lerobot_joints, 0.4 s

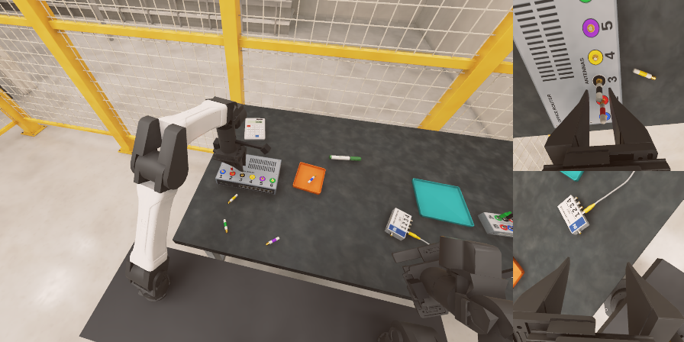R joints 3 -56 144 63 104 -116, 237 -370 184, 49 -21 -85, -81 -48 -35, 75. L joints 11 38 71 70 90 99, 486 173 99, 1 0 -100, -100 3 -1, 27. Camera 27 17 699, 59 14 -79, 22 -98 0
{"right_j1.pos": 3.1, "right_j2.pos": -56.4, "right_j3.pos": 144.4, "right_j4.pos": 62.5, "right_j5.pos": 103.8, "right_j6.pos": -116.4, "right_grip.pos": 100, "left_j1.pos": 10.9, "left_j2.pos": 38.1, "left_j3.pos": 71.3, "left_j4.pos": 70.3, "left_j5.pos": 89.8, "left_j6.pos": 98.9, "left_grip.pos": 36}

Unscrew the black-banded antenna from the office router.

{"right_j1.pos": 3.1, "right_j2.pos": -56.4, "right_j3.pos": 144.4, "right_j4.pos": 62.5, "right_j5.pos": 103.8, "right_j6.pos": -116.4, "right_grip.pos": 100, "left_j1.pos": 11.4, "left_j2.pos": 47.6, "left_j3.pos": 55.4, "left_j4.pos": 76.7, "left_j5.pos": 89.8, "left_j6.pos": 50.7, "left_grip.pos": 36}
